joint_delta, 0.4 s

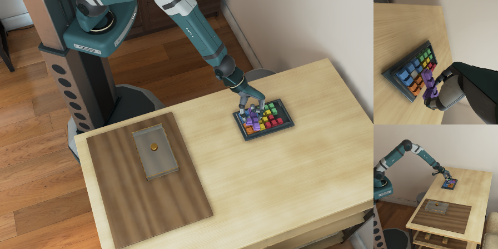R joints 11 48 92 -3 -56, 716 -145 83, 20 -55 -81, 85 51 -13, 24, tips 15 19 124, 15 72 125, 7 43 69. Torso joints 618. Base. Camera 788 -967 1372, -19 48 -86, 94 34 -2

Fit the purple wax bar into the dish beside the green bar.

R428603289633511485t500504500i501496500m500500500 B500500500
